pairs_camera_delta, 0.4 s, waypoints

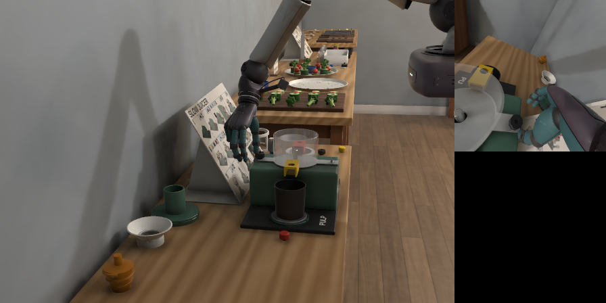R 60 4 1485, 15 96 23, -54 27 -79, 56, tips 15 12 124, 24 82 125, 6 83 125, -10 40 66, -21 39 60. Base. Camera 603, -3 -95 -30

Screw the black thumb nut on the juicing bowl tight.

position x=+18 y=+2 z=-8 rotation rx=+0.1 ry=+0.0 rz=+0.1 grip=+1 thumb thumb_x=+0 thumb_y=+0 thumb_z=+0 index index_x=+0 index_y=+1 index_z=+0 middle middle_x=+0 middle_y=+0 middle_z=+0 ring ring_x=+0 ring_y=+0 ring_z=+0 little little_x=+0 little_y=+0 little_z=+0 | base forward=+0 left=+0 turn_left=+0.0
